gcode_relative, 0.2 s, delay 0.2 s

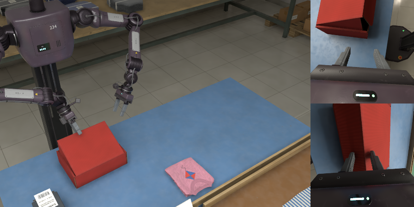R 396 -18 161, 52 21 -83, 85 0 53, 39. L 381 236 175, 14 -53 -84, -99 -8 -11, 60. Base. Camera 1748 -429 1350, -67 45 -60, 56 83 -1

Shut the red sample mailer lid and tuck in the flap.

T1 G91 G1 X0.0 Y0.0 Z0.0 A0.0 B0.0 C0.0 S39.2
T2 G91 G1 X18.0 Y-4.2 Z5.7 A-0.1 B1.8 C6.2 S66.6
